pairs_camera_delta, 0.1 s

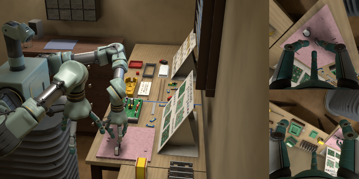R -191 161 1151, 0 89 46, 14 -45 88, 142, tips 0 -82 147, 71 41 147, -71 41 147. L -77 222 1561, 0 89 46, -96 -12 24, 32, tips 0 24 147, 20 -12 147, -21 -12 147. Base. Camera 984, 0 -89 -46

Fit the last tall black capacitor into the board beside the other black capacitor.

R: position x=+0 y=+0 z=+0 rotation rx=-0.1 ry=+0.0 rz=+0.1 | L: position x=-6 y=+30 z=-27 rotation rx=-0.4 ry=+3.1 rz=+1.7 grip=+1 thumb thumb_x=+0 thumb_y=+0 thumb_z=+0 index index_x=+0 index_y=+0 index_z=+0 middle middle_x=+0 middle_y=+0 middle_z=+0 | base forward=+0 left=+0 turn_left=+0.0
